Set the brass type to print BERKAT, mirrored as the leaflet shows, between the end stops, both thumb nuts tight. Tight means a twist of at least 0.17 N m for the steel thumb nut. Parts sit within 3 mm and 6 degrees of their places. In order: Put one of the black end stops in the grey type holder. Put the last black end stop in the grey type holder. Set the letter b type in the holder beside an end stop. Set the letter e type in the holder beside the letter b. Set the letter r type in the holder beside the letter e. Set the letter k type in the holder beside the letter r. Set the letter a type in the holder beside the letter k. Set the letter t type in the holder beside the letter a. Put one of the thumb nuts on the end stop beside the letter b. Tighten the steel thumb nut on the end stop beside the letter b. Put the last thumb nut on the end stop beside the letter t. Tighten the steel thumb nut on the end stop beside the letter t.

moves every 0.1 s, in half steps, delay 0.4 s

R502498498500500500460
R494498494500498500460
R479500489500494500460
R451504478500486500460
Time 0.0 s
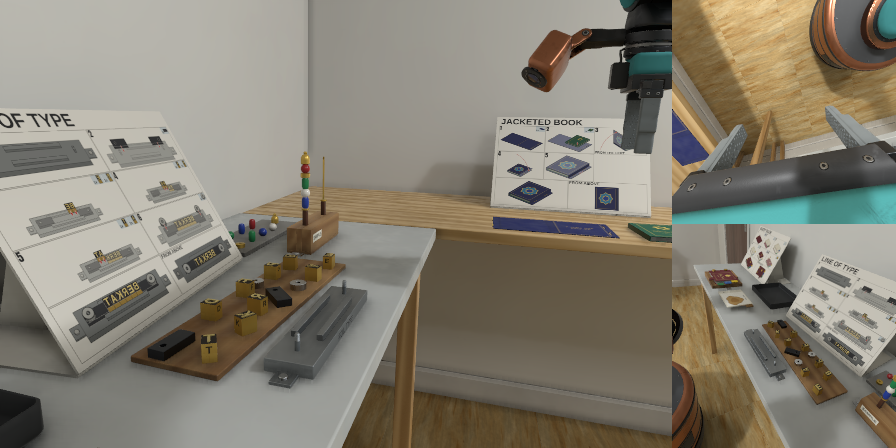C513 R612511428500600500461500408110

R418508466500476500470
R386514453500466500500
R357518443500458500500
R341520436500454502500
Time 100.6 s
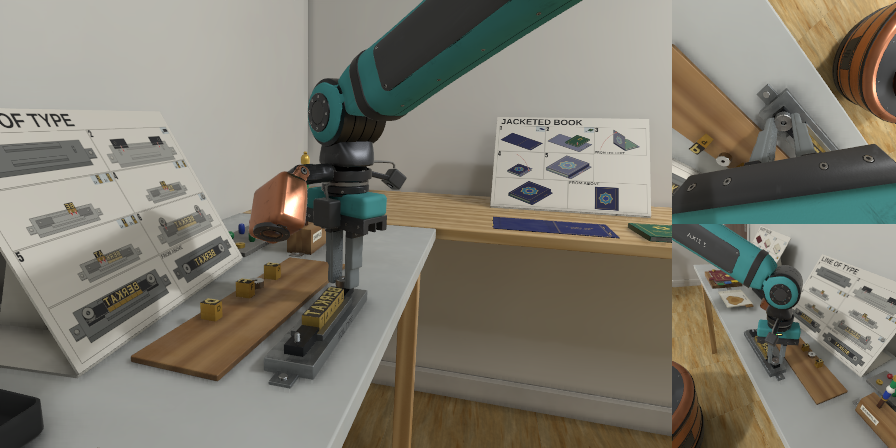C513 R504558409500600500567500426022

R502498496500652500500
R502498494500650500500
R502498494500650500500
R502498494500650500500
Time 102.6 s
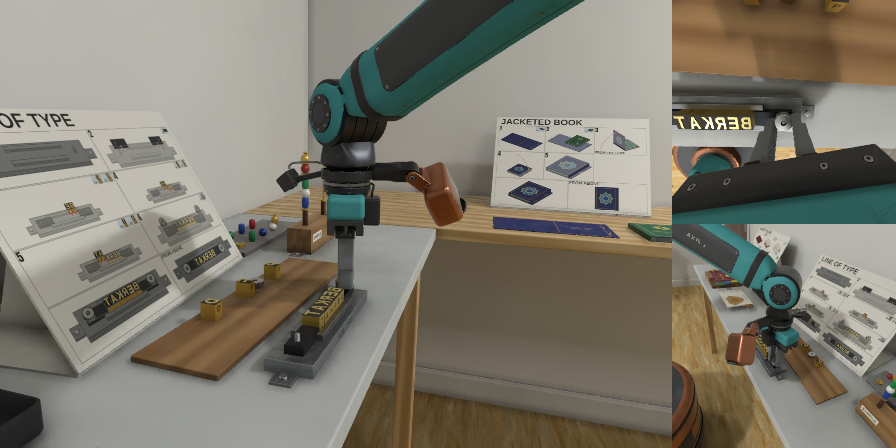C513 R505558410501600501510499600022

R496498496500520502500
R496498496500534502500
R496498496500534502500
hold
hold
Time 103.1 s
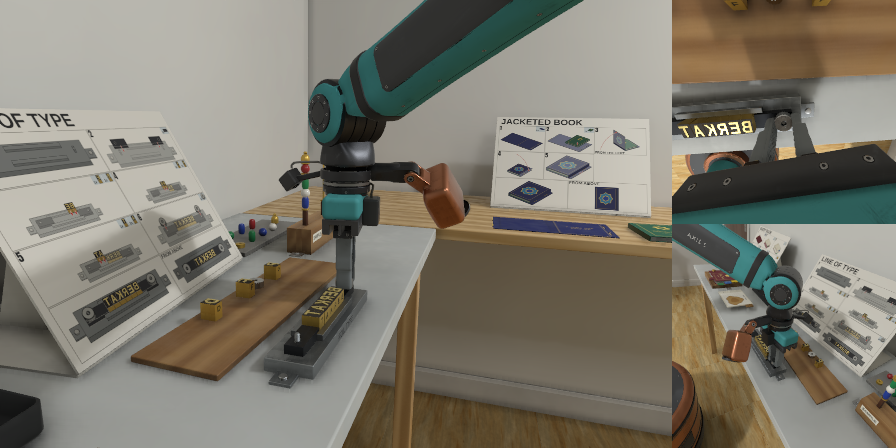C513 R505558410501600500516499599022

hold
hold
R496498496498520502500
R496498496500534502500
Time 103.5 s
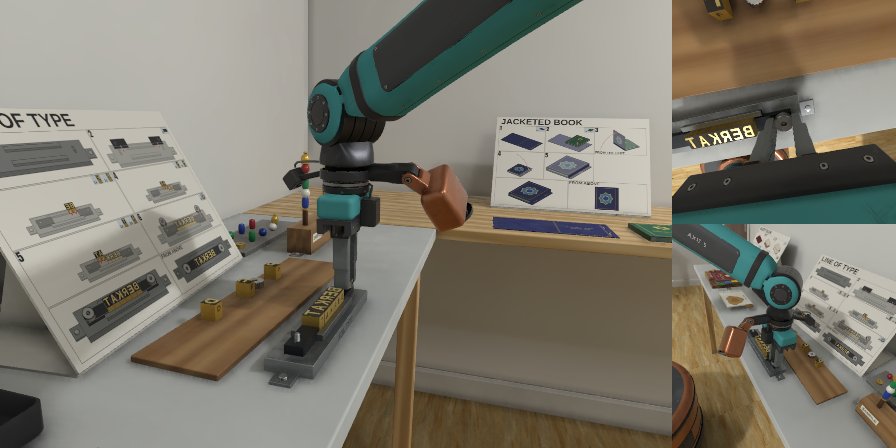C513 R505558410501600501530499595022

R496498496500534502500
R498498496500522502500
hold
hold
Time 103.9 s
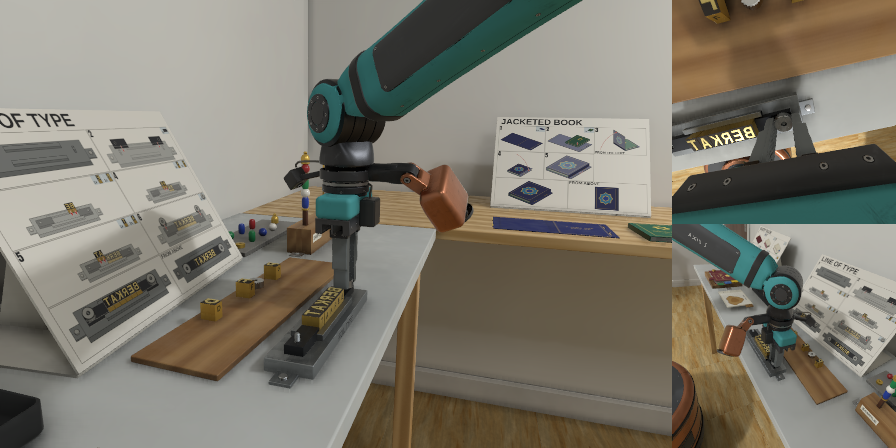C513 R505558410501600500535499594023

hold
R500498494498502502515
hold
hold
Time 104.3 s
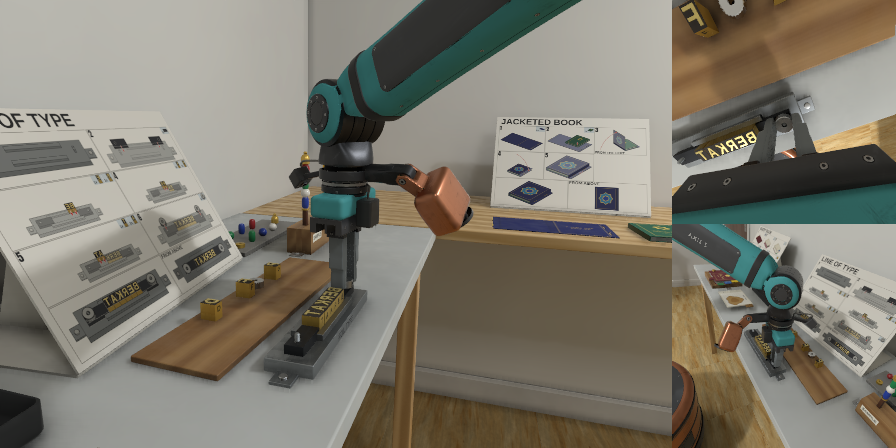C513 R505558410501600501545499589023

hold
hold
hold
R502484500
R500472502502494500500
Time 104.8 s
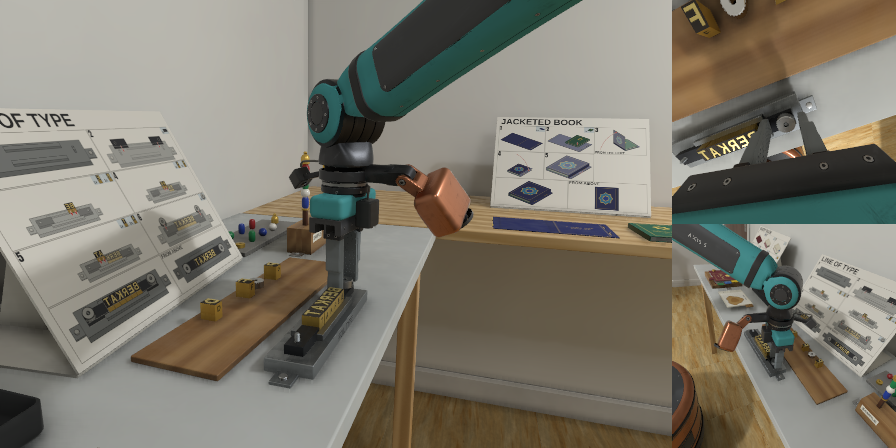C513 R504558409500600500546500589038

R486462507502464500500
R468462510500430500500
R447470517500394500500
R433476521500370500500
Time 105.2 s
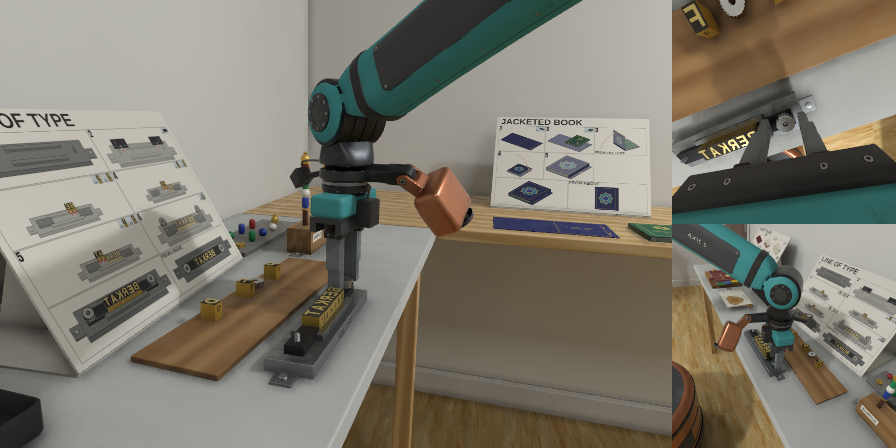C513 R505557409500600500546500589038

R427484522500358500500
R425488522500352500500
R425492524502350500500
R425496524502350502500
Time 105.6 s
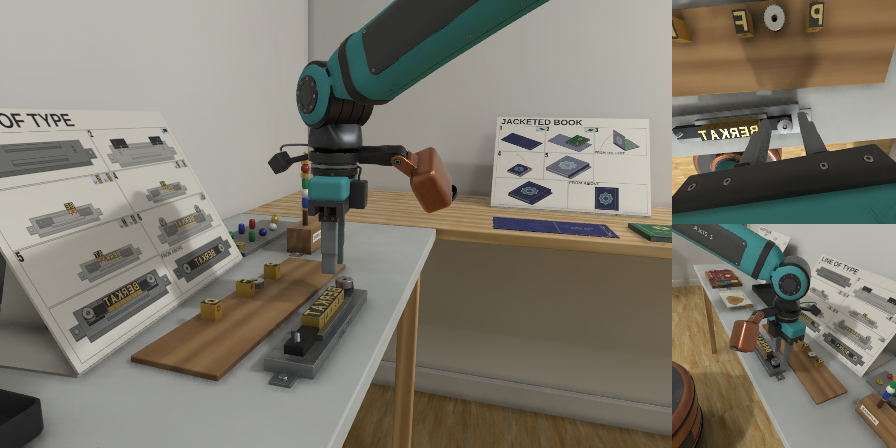C513 R499552412500600500510500600038

R425500524502352502500
R427504522500356502500
R435508521500372502500
R445512517500392502500
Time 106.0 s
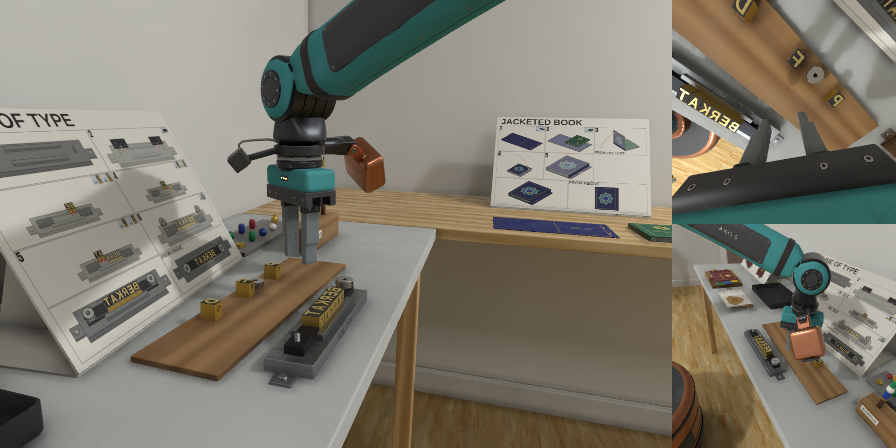C513 R487550416501600500434501575038

R461514512500422502500
R474516507502448502500
R486510503502472502500
hold
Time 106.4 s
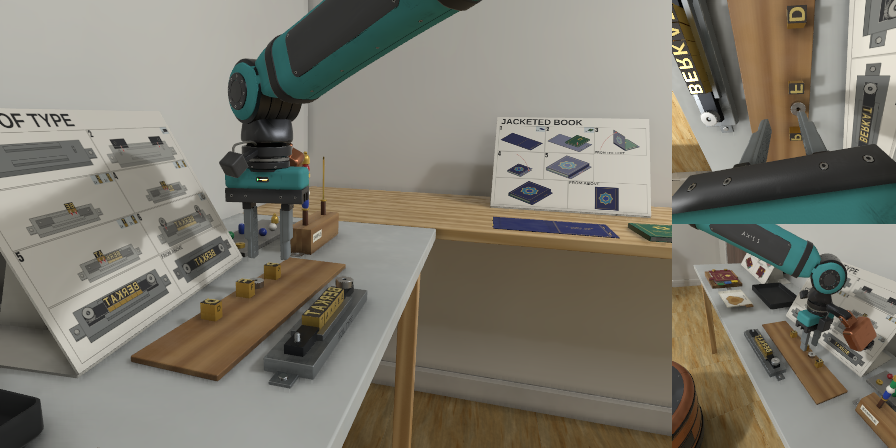C513 R476551419500600500400500508038

R500500498500496500500
hold
hold
hold
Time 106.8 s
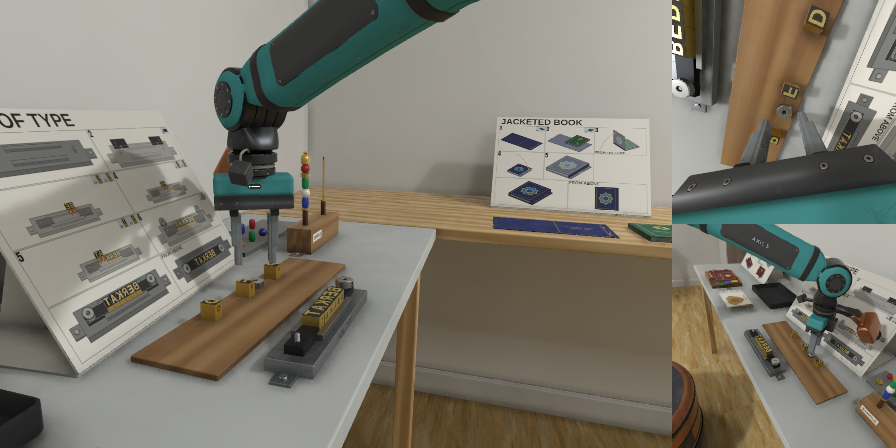C513 R472554421500600500402500478038

R500512496
R502526496
R502540496
R502542498
R502536498
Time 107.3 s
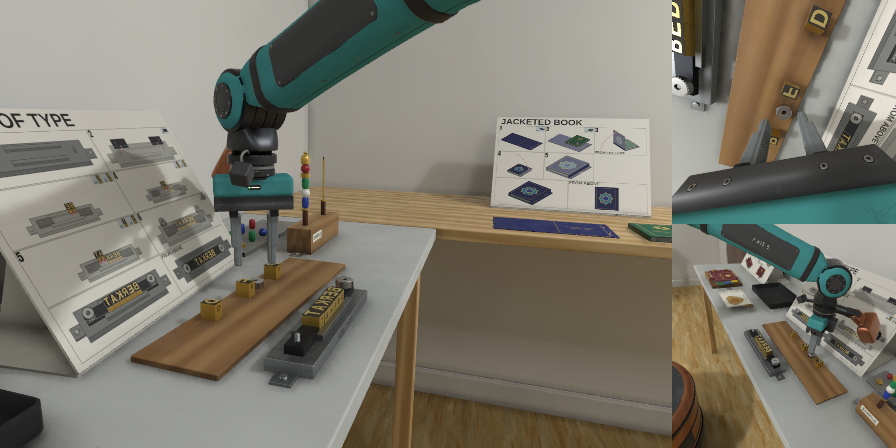C513 R472554421500600500403500477038

R502526498
R500512498
hold
hold
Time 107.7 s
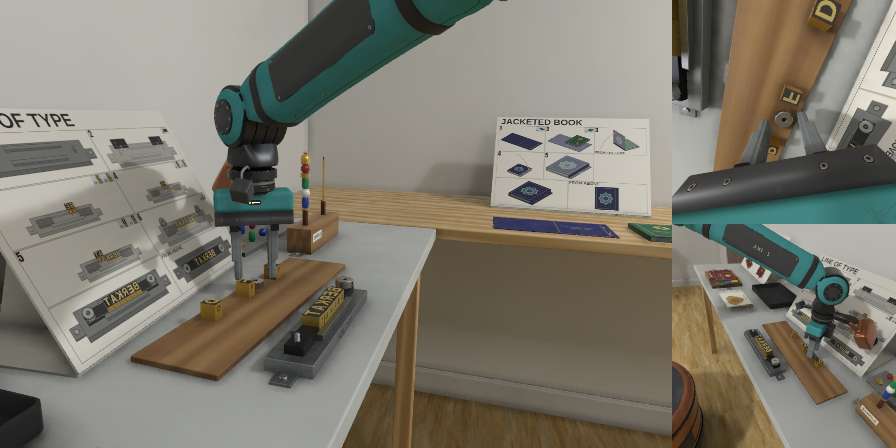C513 R472560421500600500403500477038

R502498498500500500462
hold
hold
hold
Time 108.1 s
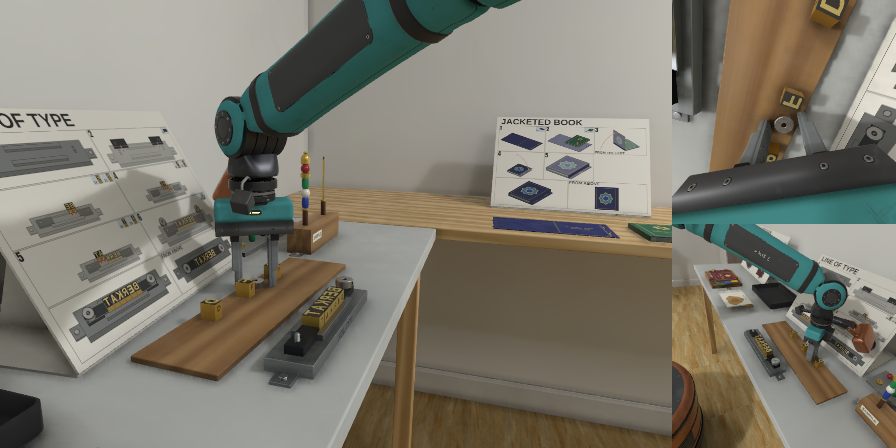C513 R472563421500600500403500477038

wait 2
R500484498
R500468496500498500500
R504444490500486500500
R507426480500468500500
R514432461500432500500
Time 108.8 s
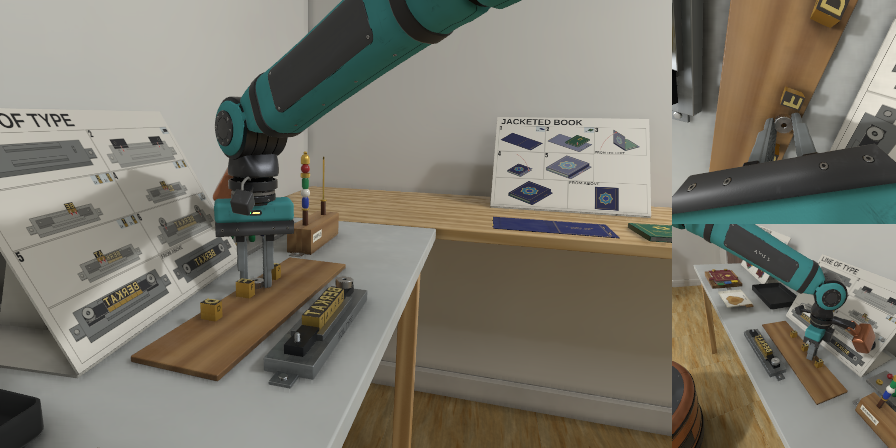C513 R472563421500600500403500477023

R521448443500398500500
R527468431500372500500
R528478425500362500500
R528484425500360502500
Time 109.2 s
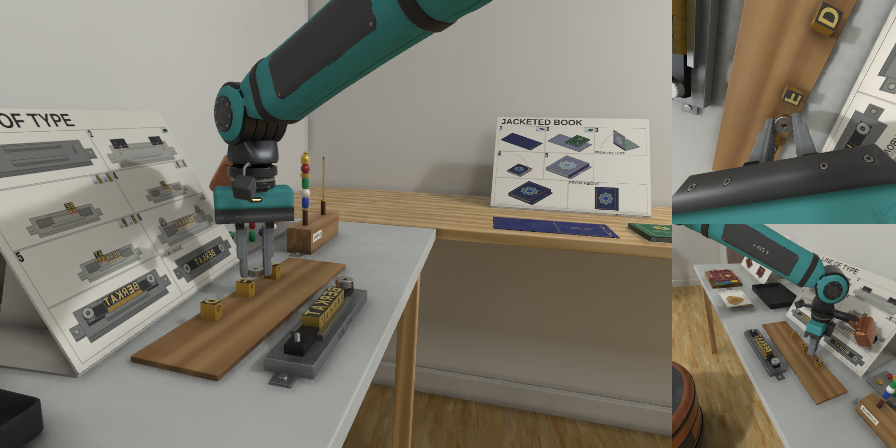C513 R472557420500600500404500471023

R528490425498360500500
R528492425498358500500
R528494423498358500500
R528494423498358500500
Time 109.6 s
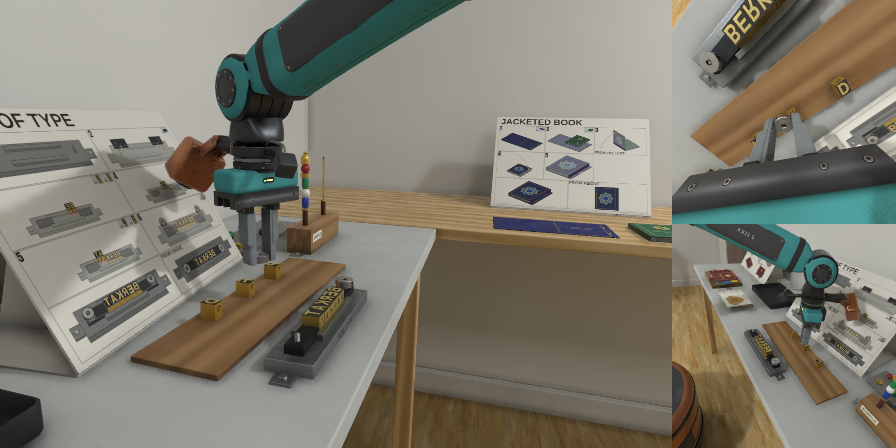C513 R475550410500600501438501421023

R530496422498358500500
R530498424500358498500
R528500425500358498500
R528502425500358498500
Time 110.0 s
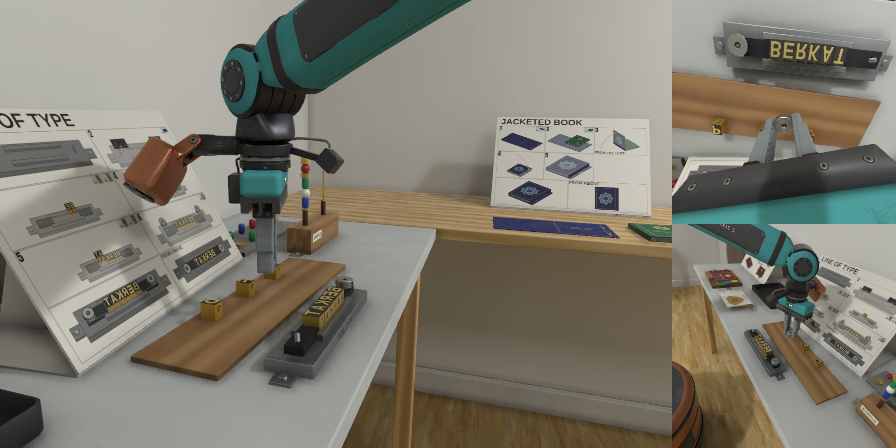C513 R480549399500600501512501401023

R528504425498358498500
R528506425498360500500
R526510427500364498500
R525512435500380500500
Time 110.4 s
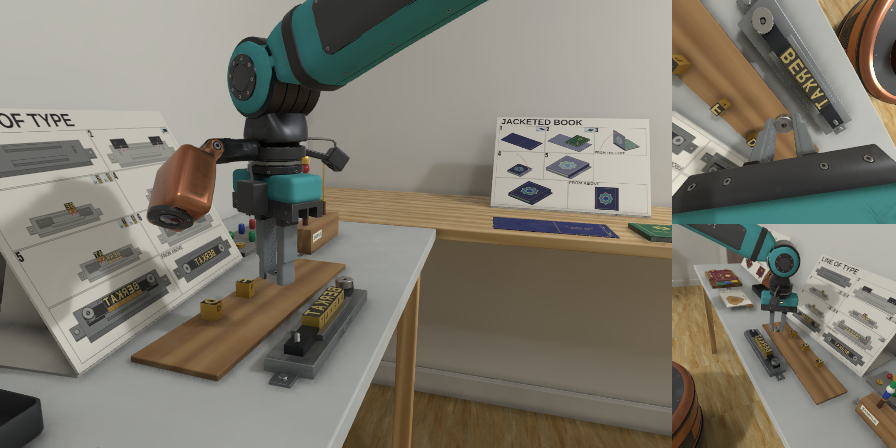C513 R484549387500600501579501439023

R521516445500398498500
R516518459500426500500
R511518473500450500500
R505512484500474500500
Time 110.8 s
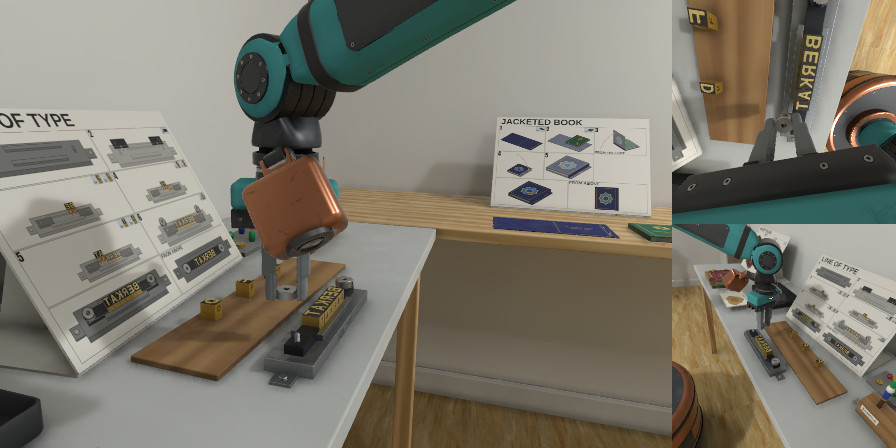C513 R488550375499600500599501512023

R504504492
hold
hold
hold
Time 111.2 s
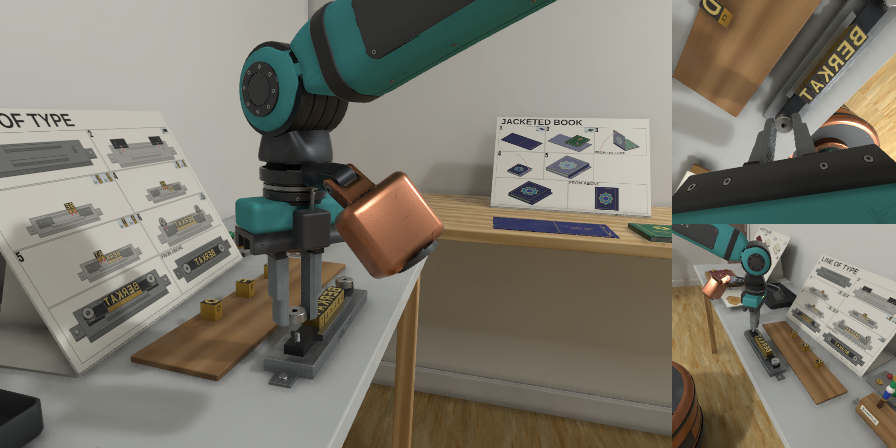C513 R491554368500600500583500556023

R502502500
R504506500
R504510500
R502510498500498500500
R502508498
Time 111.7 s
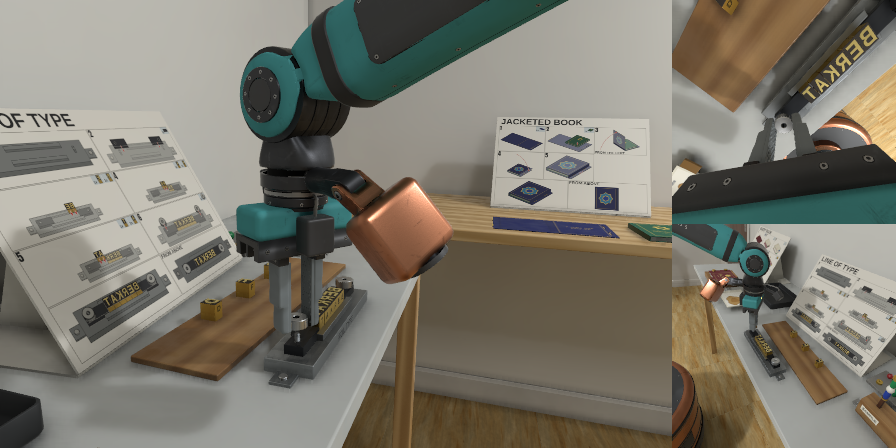C513 R491554367500600500580500560023

R500508498
R502506498
R500506500
hold
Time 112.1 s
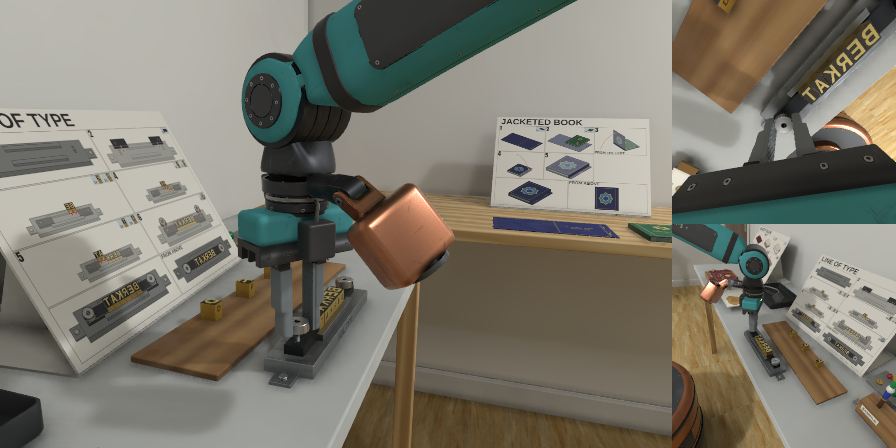C513 R492556367500600500580500561023

hold
R500500498500546500500
R500500498500592500500
R500500498500630500500
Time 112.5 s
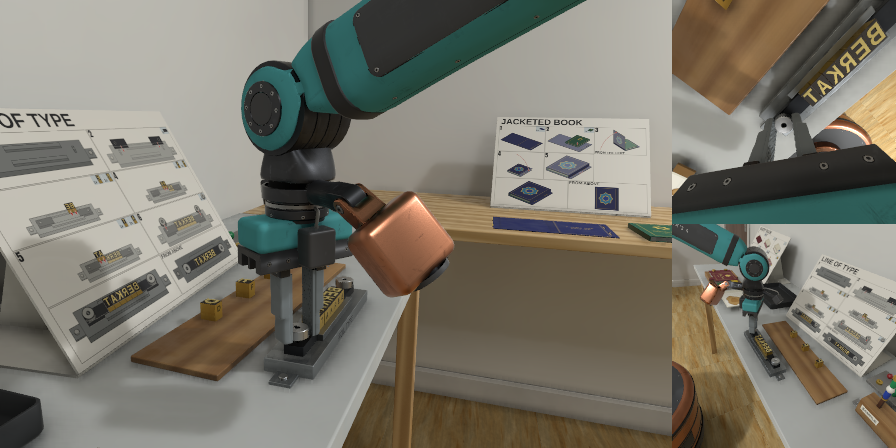C513 R492557367500600500579500561023

R502500498500644500500
R502500498500646502500
R502500498500648502500
R502500498500648502500
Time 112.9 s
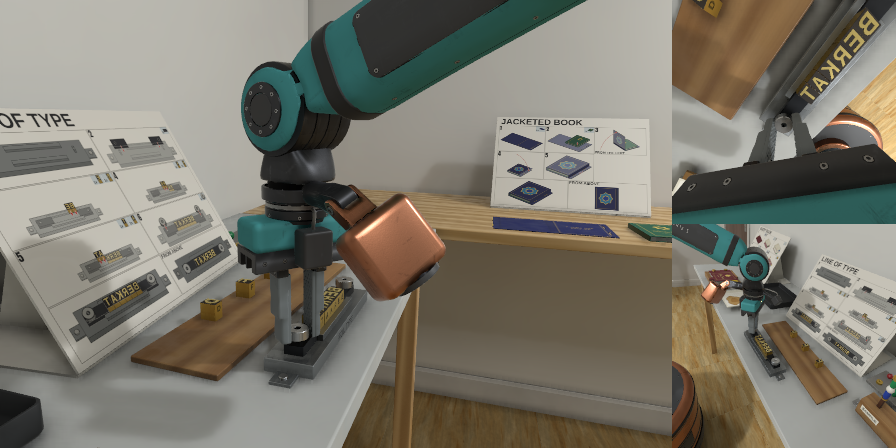C513 R492557367500600500589500546023

R502500498500650500500
R502500498500650500500
R502500498500648500500
R502500498500648502500
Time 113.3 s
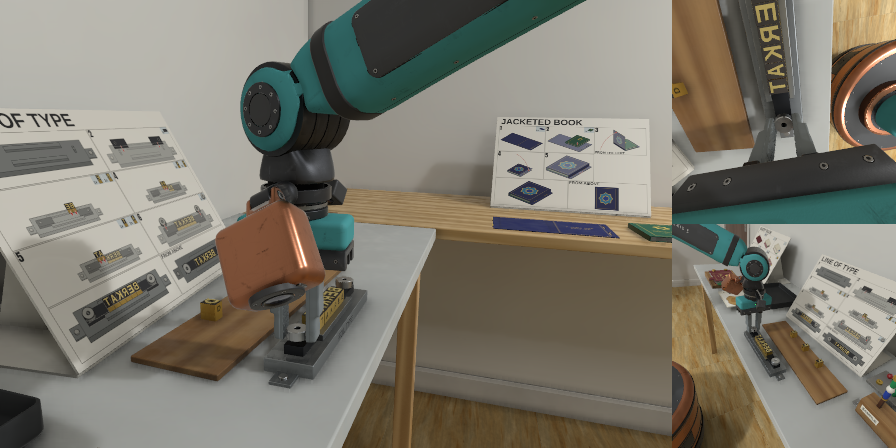C513 R492558367500600500595500469023

R502500498500648500500
R504500498502650500500
R504500498500648500500
R504500498502648500500
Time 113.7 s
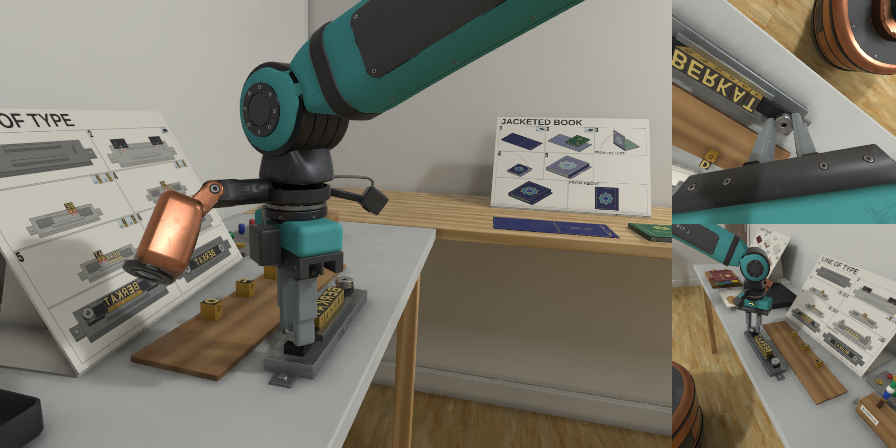C513 R491558367500600500542500409023

R504500496500648500500
R504500496500650500500
R502498496500650500500
R502498496500650500500
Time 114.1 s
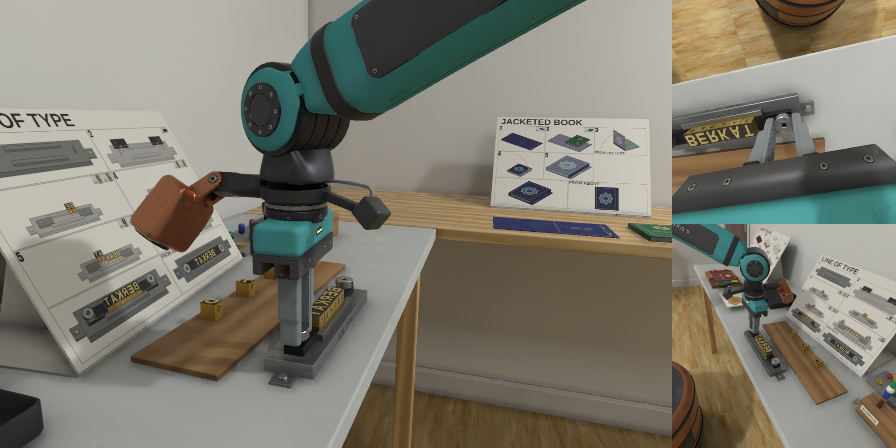C513 R491558367500600500463500407023

R502498496500648498500
R502498496500648500500
R502498496498648500500
R502498496498648500500
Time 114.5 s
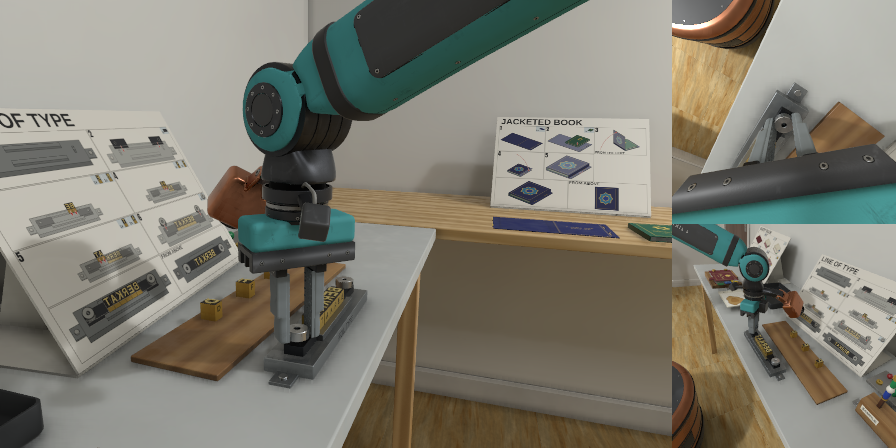C513 R492558367499600500407499463023

R502498496498648500500
R502498496498648500500
R500498496498650500500
R500498496498650500500
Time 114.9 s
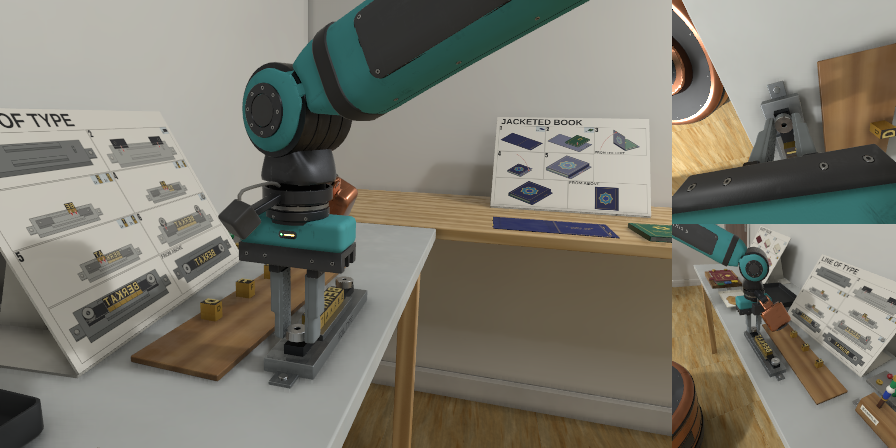C513 R492558367499600501409499542023

R500498496498650500500
R500498496498628500500
R500498498498586500500
hold
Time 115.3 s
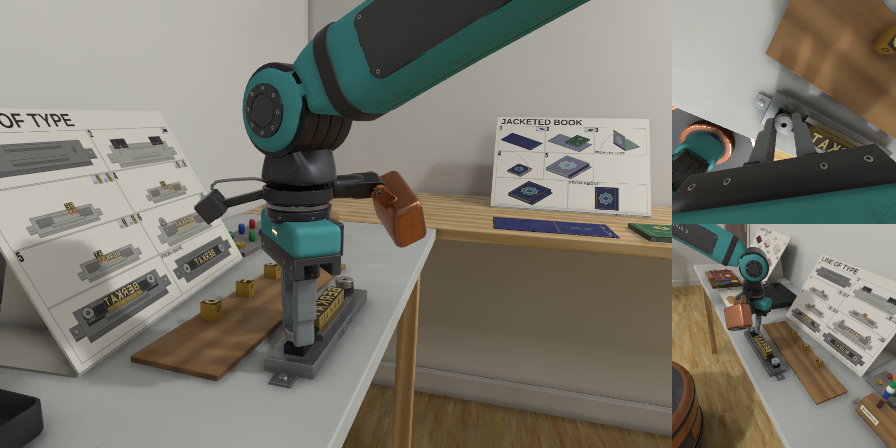C513 R492558367500600501468499595023

hold
hold
hold
R500498498500500502510
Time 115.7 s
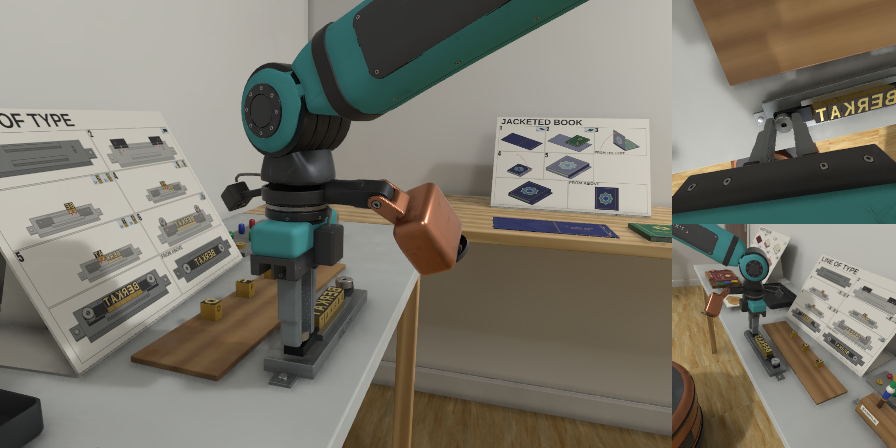C513 R492558367500600501539499592023

R500498498500500502509
hold
R502498498500500500500
R502498498500496500500
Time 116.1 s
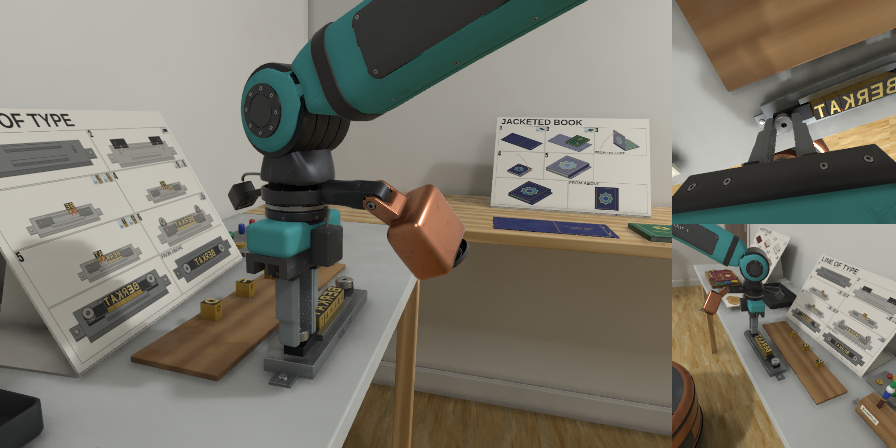C513 R492558367500600500545500589023

R502498498500460500500
R502498498500416500500
R502498498500378500500
R502498500500362500500
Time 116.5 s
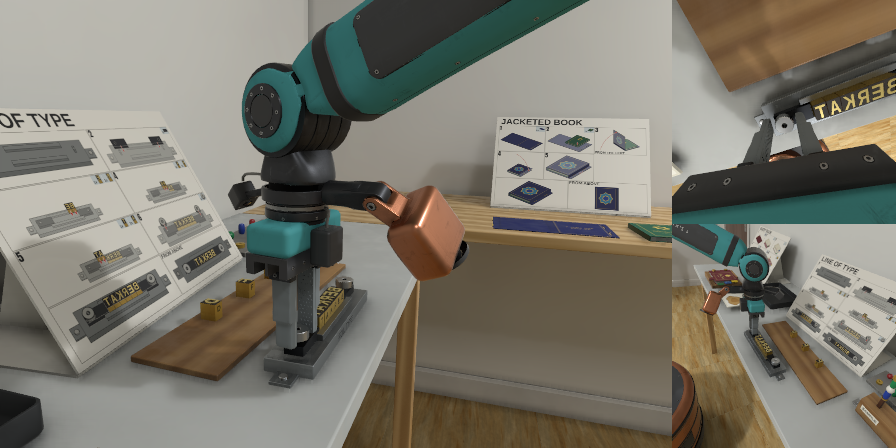C513 R492558367500600500545500589032

R500498500502356500500
R500496500502354500500
R500496498502354500500
R502498498500354500500
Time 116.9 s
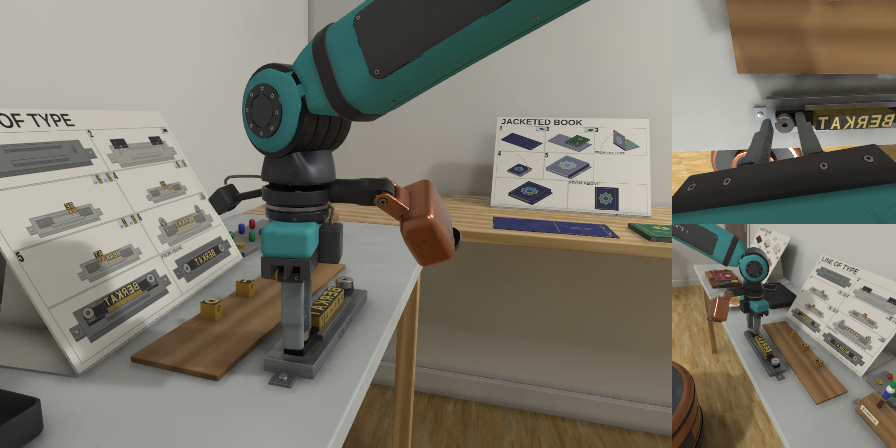C513 R492558367500600500502500600032

R502498498500354500500
R502498498500354500500
R502498498500354502500
R502498498500356502500
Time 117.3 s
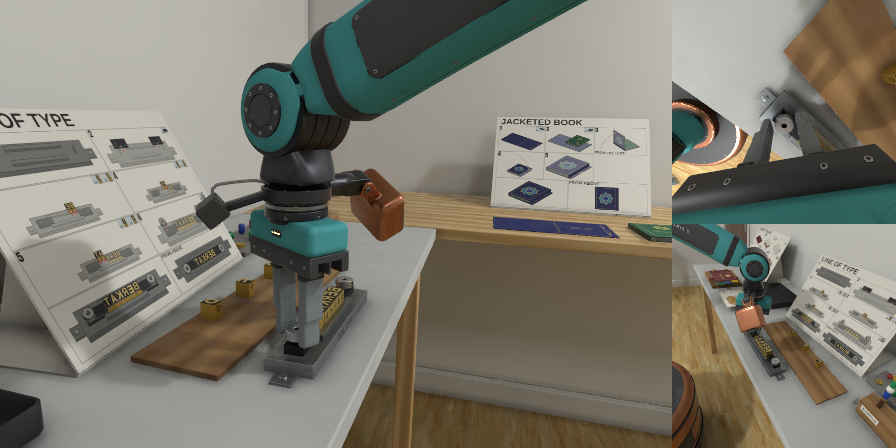C513 R492558367500600500430500571032

R502498500500356502500
R502498500500356502500
R500498500500354502500
R500498498500354500500
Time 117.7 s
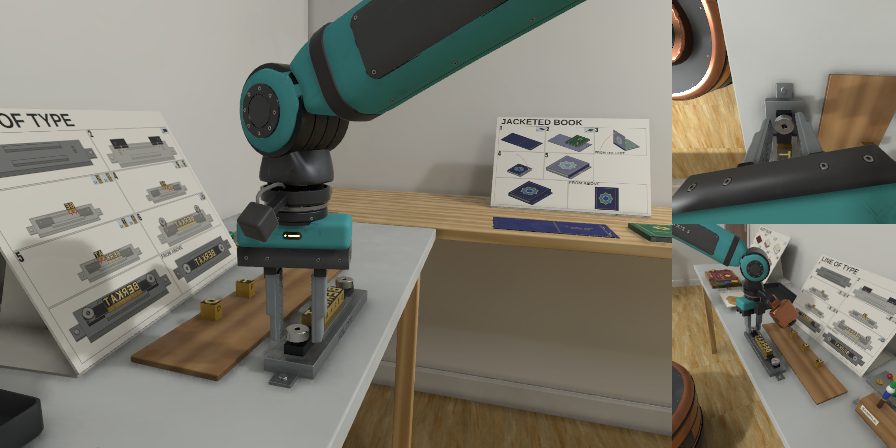C513 R492558367500600500400500498032

R502496498500354500500
R502496498500354500500
R502496500500356500500
R502498500500356500500
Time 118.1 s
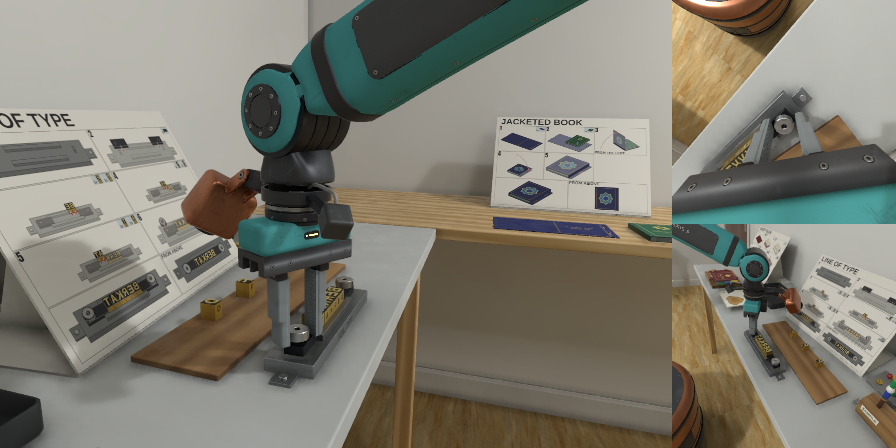C513 R492558367500600500432500427032

R500498500500356500500
R502498498498354500500
R502498498498354500500
R502498498498354500500
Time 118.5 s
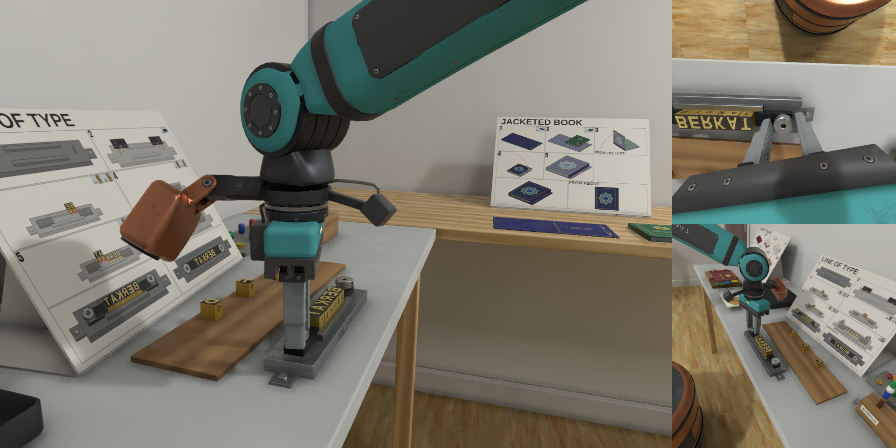C513 R492558367500600501506501400032

R500498500500354500500
R500498500500354498500
R500498500500356498500
R502498498500384498500
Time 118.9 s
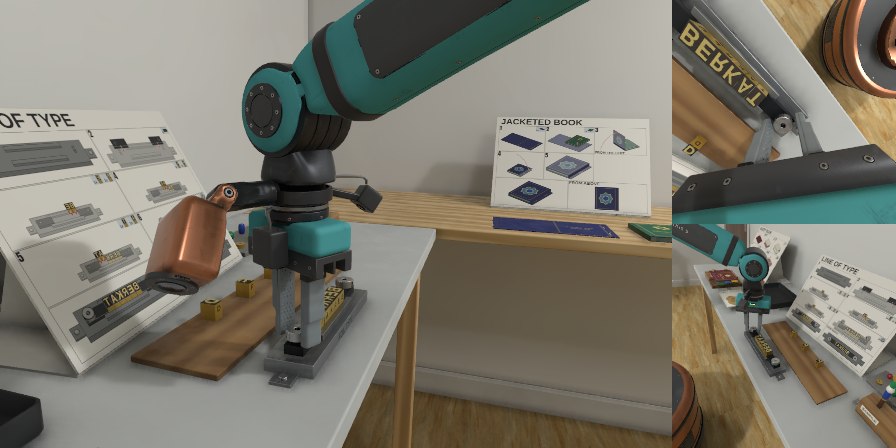C513 R492558367500600500576501435032

R502498498500426500468
hold
hold
hold
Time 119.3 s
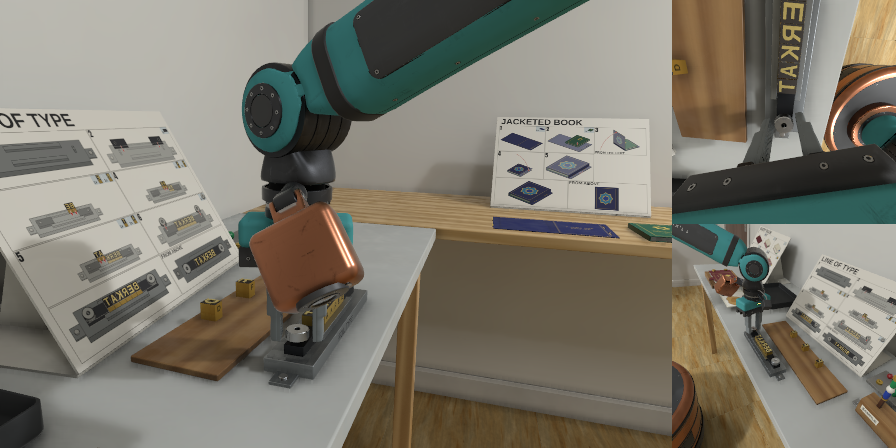C513 R492558367500600500600500509032

hold
R502498498500528500500
R502498498500572500500
R502498498500612500500
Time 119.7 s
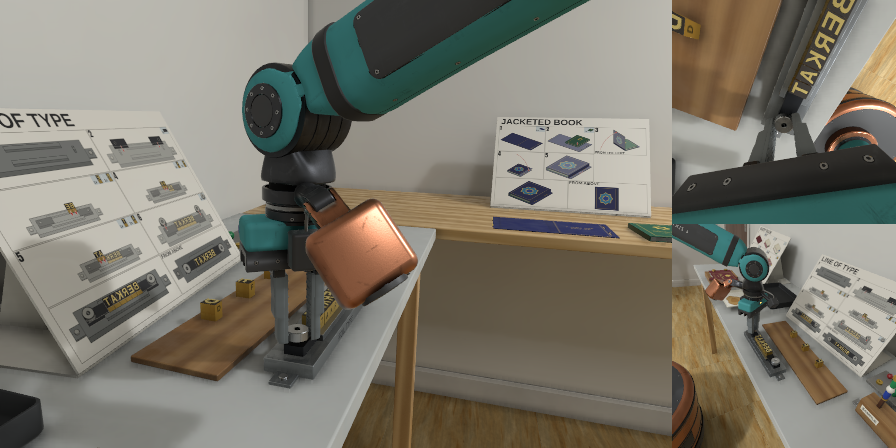C513 R492558367500600500595500532023

R502498498500636500500
R502498498500644500500
R502498498500646500500
R502498498500646500500
R502498498500646500500
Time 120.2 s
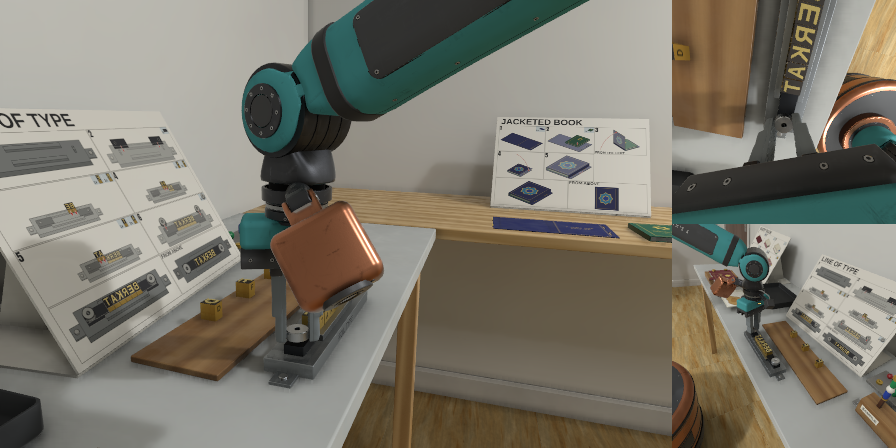C513 R492558367500600500600500503023

R502498498500646500500
R504498498500646500500
R504498498500646500500
R504498498500646500500
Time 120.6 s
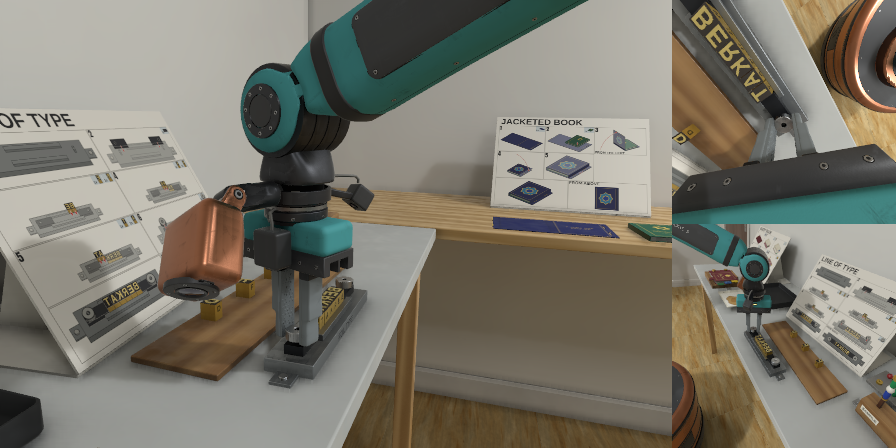C513 R491558367500600500572500431023

R504498498500646500500
R504498498500646500500
R504498496500646500500
R504498496500648500500
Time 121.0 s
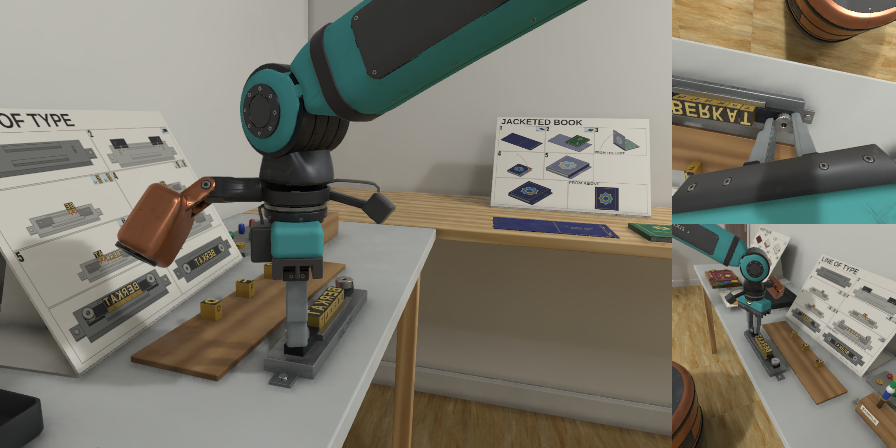C513 R491558367500600500501500400023

R502498496500648500500
R502498496500646500500
R502498496500646500500
R502498496500646500500
